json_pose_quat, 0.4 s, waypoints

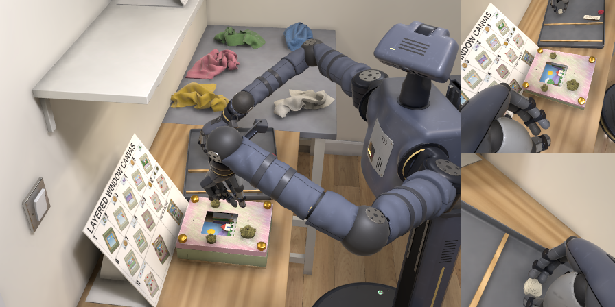R 529 -426 51, 0 0 -100, 96 -28 0, 20, tips 15 28 124, 23 63 125, 6 64 125, -10 42 57, -22 41 52. L 529 191 345, -36 14 -92, -45 84 30, 4, tips 15 -37 125, 24 -56 125, 6 -56 125, -10 -40 67, -22 -39 60. Base. Camera 664 1133 1165, -10 -80 -59, -99 14 -2
{"right": {"position": [0.529, -0.426, 0.051], "rotation": [0.002, 0.801, 0.599, 0.002], "gripper": 0.020, "thumb": [0.015, 0.028, 0.124], "index": [0.023, 0.063, 0.125], "middle": [0.006, 0.064, 0.125], "ring": [-0.010, 0.042, 0.057], "little": [-0.022, 0.041, 0.052]}, "left": {"position": [0.529, 0.191, 0.345], "rotation": [0.159, 0.255, -0.946, -0.117], "gripper": 0.004, "thumb": [0.015, -0.037, 0.125], "index": [0.024, -0.056, 0.125], "middle": [0.006, -0.056, 0.125], "ring": [-0.010, -0.040, 0.067], "little": [-0.022, -0.039, 0.060]}, "base": [0.000, 0.000, 0.000]}

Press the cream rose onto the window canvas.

{"right": {"position": [0.516, -0.309, 0.075], "rotation": [0.000, 0.800, 0.599, 0.001], "gripper": 0.006, "thumb": [0.016, 0.038, 0.121], "index": [0.023, 0.057, 0.123], "middle": [0.006, 0.059, 0.123], "ring": [-0.011, 0.042, 0.057], "little": [-0.022, 0.042, 0.051]}, "left": {"index": [0.024, -0.057, 0.125], "little": [-0.021, -0.039, 0.060]}}
